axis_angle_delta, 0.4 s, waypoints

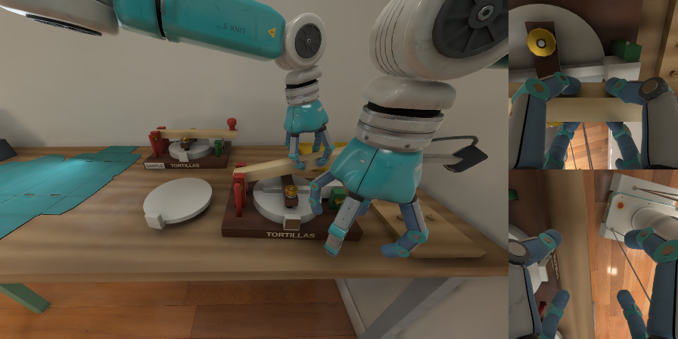R 351 -66 138, 0 0 -100, -84 54 0, 80, tips 0 -47 123, 46 0 123, 0 46 123, -46 0 123. L 521 -13 147, 5 -24 -97, 84 -52 18, 37, tips 0 25 122, 25 0 122, 0 -25 122, -25 0 122. Base. Head 14 31. Camera 164 22 327, 83 21 -52, 25 -97 0

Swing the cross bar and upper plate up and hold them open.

right position: 0.0 0.0 0.0; thumb: 0.0 0.0 0.0; index: 0.0 0.0 0.0; middle: 0.0 0.0 0.0; ring: 0.0 0.0 0.0
left position: -0.5 1.9 4.2; rotation: -0.98 -0.19 0.01 16.1; gripper: 2.2; thumb: 0.0 -1.6 -0.6; index: -2.2 0.0 -1.0; middle: 0.0 2.3 -1.0; ring: 2.3 0.0 -1.0
base: 0.0 0.0 0.0
